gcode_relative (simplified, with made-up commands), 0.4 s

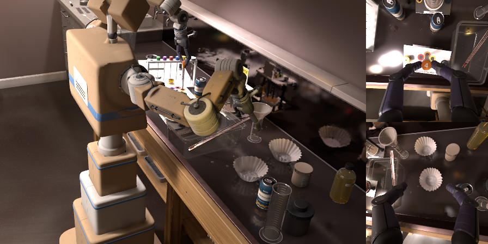R 415 -421 308, 54 17 -82, 3 -98 -18, 84, tips 0 -51 146, 0 50 146. L 434 150 324, 21 1 -98, 9 -100 1, 16, tips 0 15 146, 0 -17 146. Base. Camera -487 -1451 1059, 44 75 -50, 88 -47 7

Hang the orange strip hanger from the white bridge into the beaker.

T1 G91 G1 X0.3 Y0.0 Z-0.1 A0.0 B0.0 C0.0 S84.4
T2 G91 G1 X0.6 Y-0.6 Z-68.1 A0.0 B0.0 C0.0 S1.2
